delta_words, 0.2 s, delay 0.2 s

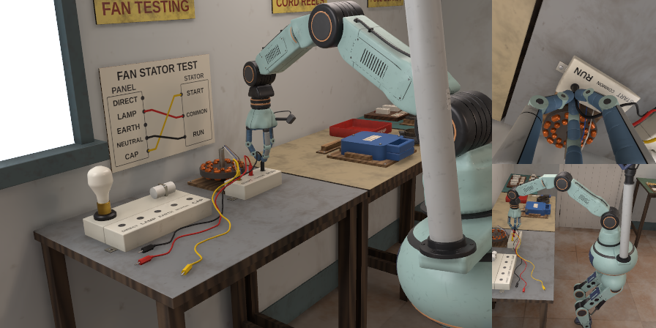R 29 427 1541, 0 100 1, -66 0 -75, 4, tips 0 -9 147, 9 5 147, -9 5 147. Base. Camera 517, -1 28 96, 100 5 0

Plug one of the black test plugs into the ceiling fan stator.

R right 1 down 11 away 1 close 4t500508497i490494495m512494495 B500500500
